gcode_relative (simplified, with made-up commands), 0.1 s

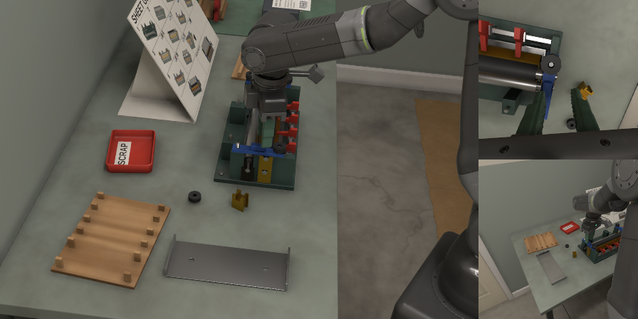R 533 40 143, 0 0 -100, -72 70 0, 30. Base. Camera 2 912 901, 44 -64 -63, -80 -59 5

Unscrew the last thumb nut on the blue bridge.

G91 G1 X-5.2 Y-7.5 Z0.3 A-0.2 B0.0 C-5.7 S30.1
